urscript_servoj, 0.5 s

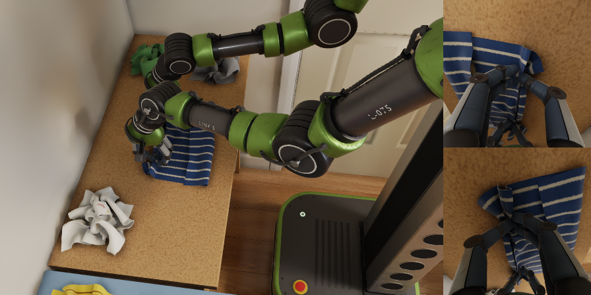R joints -11 13 71 -10 -50 -163, 574 -134 780, -11 0 -99, -99 4 11, 0, tips 0 -14 144, 12 0 146, -12 1 145. L joints -24 21 59 -17 -50 -148, 583 16 780, -11 1 -99, 99 0 -11, 0, tips 0 7 142, 12 -6 144, -12 -6 144. Torso joints 704. Base. Camera 310 586 1697, 10 -56 -82, -99 -14 -3
servoj([-0.1960, 0.2187, 1.2357, -0.1680, -0.8795, -2.8410]) # right
rq_move(255) # right
set_thumb([0.000, -0.014, 0.144]) # right
set_index([0.012, 0.000, 0.146]) # right
set_middle([-0.012, 0.001, 0.145]) # right
servoj([-0.4235, 0.3665, 1.0246, -0.3050, -0.8688, -2.5893]) # left
rq_move(255) # left
set_thumb([0.000, 0.007, 0.142]) # left
set_index([0.012, -0.006, 0.144]) # left
set_middle([-0.012, -0.006, 0.144]) # left
set_torso([0.704])
set_base([0.000, 0.000, 0.0000])

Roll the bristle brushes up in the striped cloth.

servoj([-0.1928, 0.2239, 1.2812, -0.1601, -0.9282, -2.8546]) # right
set_thumb([0.000, 0.008, 0.132]) # right
set_index([0.012, -0.018, 0.135]) # right
set_middle([-0.012, -0.016, 0.136]) # right
servoj([-0.4185, 0.3673, 1.0778, -0.2897, -0.9191, -2.6154]) # left
set_thumb([0.000, -0.010, 0.132]) # left
set_index([0.012, 0.007, 0.137]) # left
set_middle([-0.012, 0.007, 0.138]) # left
set_base([0.000, 0.000, 0.0001])
